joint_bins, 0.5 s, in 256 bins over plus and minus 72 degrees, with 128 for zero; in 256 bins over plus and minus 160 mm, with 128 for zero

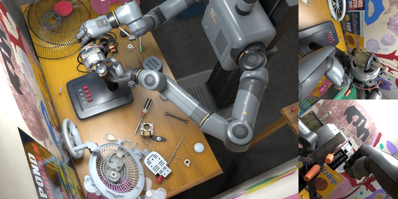R joints 44 12 -20 109 -8 -77 20, 675 -89 391, 64 -10 -77, 77 21 61, 0, tips 15 44 121, 24 50 124, 6 49 121, -14 43 56. L joints 70 72 -73 123 33 -21 -146, 618 1 372, 44 -87 23, -48 -1 88, 0, tips 17 -36 107, 24 -53 109, 6 -44 66, -13 -40 59. Torso joints 590. Base. Camera 675 587 1384, -16 -35 -93, -94 33 4

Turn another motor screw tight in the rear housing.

128 128 128 128 128 128 128 0 128 128 128 128 128 128 128 128 128 128 128 128 105 118 144 121 88 131 130 0 129 123 125 128 132 125 128 128 127 128 127 127 128 128 128 128
